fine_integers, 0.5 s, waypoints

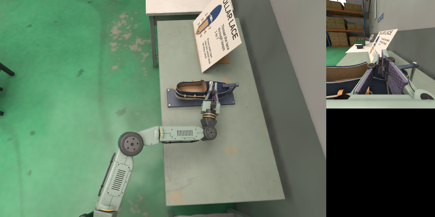R 1034 75 175, 86 51 4, 51 -86 2, 5. Base. Camera 532 -35 1024, 27 24 -93, 67 -74 0
103406,7490,17503,-18724,-5415,-19662,516,0,0,0

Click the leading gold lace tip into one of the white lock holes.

103434,7446,17506,-18927,-5421,-19491,0,0,0,0
